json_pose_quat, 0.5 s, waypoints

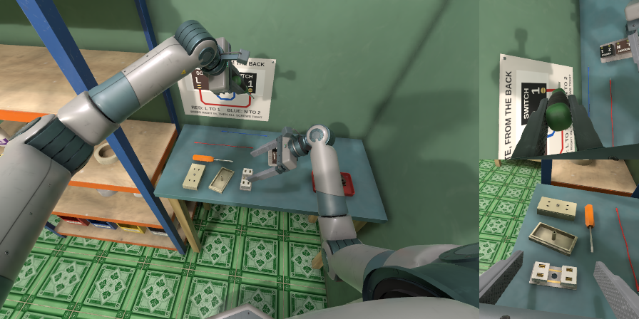R 598 -221 96, 32 68 -66, 91 -42 0, 110. L 739 -211 344, 47 -51 -72, -75 20 -63, 29. Base. Head -17 49. Camera 130 -25 723, 62 -19 -76, -29 -96 0
{"right": {"position": [0.598, -0.221, 0.096], "rotation": [0.223, -0.768, -0.489, -0.349], "gripper": 0.110}, "left": {"position": [0.739, -0.211, 0.344], "rotation": [0.061, -0.511, 0.773, -0.370], "gripper": 0.029}, "base": [0.000, 0.000, 0.000], "head": [-0.298, 0.860]}

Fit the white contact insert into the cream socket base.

{"right": {"position": [0.606, -0.201, 0.032], "rotation": [0.223, -0.768, -0.488, -0.349]}, "left": {"position": [0.739, -0.211, 0.345], "gripper": 0.019}}
